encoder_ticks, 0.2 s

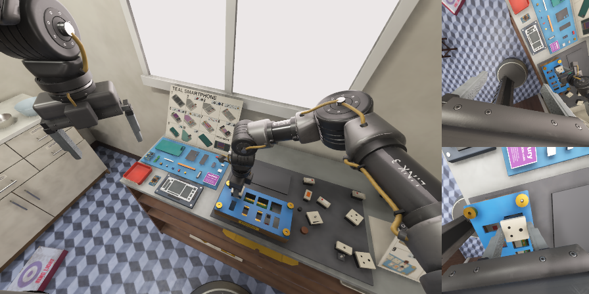R joints 88 1 -120 84 -60 2 -76, 505 -44 897, 0 0 -100, 94 -34 0, 46. L joints 146 39 -115 131 -71 40 -152, 380 260 1267, 0 0 -100, 48 -88 0, 110. Torso joints 838. Base. Camera 130 6 1534, 69 4 -72, 6 -100 0
3054,2061,686,3005,1363,2065,1178,46,3704,2493,739,3540,1236,2498,314,110,838,0,0,2048

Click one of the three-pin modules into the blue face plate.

3050,2056,683,3001,1363,2062,1177,37,3705,2495,739,3541,1235,2498,314,110,838,0,0,2048
